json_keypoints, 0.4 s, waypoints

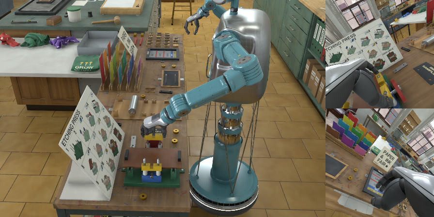R 345 -420 210, 0 0 -100, 100 0 0, 27, tips 14 26 124, 21 68 125, 4 68 125. L 276 611 121, 7 -25 -97, -96 -27 0, 48, tips 14 -4 125, 15 -88 125, 6 -45 63. Base. Camera -79 1668 949, 24 -81 -53, -96 -29 0
{"right": {"points": [345.0, -420.6, 330.1, 321.2, -420.3, 210.1, 368.4, -420.4, 210.0], "thumb": [14.5, 25.6, 124.0], "index": [21.0, 67.6, 125.1], "middle": [3.8, 67.9, 125.3]}, "left": {"points": [267.9, 640.9, 236.5, 243.4, 602.1, 120.6, 308.8, 620.2, 120.6], "thumb": [14.3, -3.9, 124.6], "index": [14.8, -88.2, 125.4], "middle": [6.2, -45.3, 62.8]}, "base": [0.0, 0.0, 0.000]}

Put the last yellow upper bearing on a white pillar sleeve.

{"right": {"points": [345.0, -420.7, 330.0, 321.1, -420.4, 210.1, 368.5, -420.6, 210.0], "thumb": [14.6, 25.5, 124.0], "index": [21.0, 67.2, 125.0], "middle": [3.8, 68.1, 125.4]}, "left": {"points": [268.0, 641.2, 229.6, 251.0, 604.4, 113.6, 301.6, 618.5, 113.6], "thumb": [15.8, -34.8, 121.6], "index": [17.3, -59.0, 122.4], "middle": [6.2, -45.4, 62.8]}, "base": [0.0, 0.1, 0.000]}
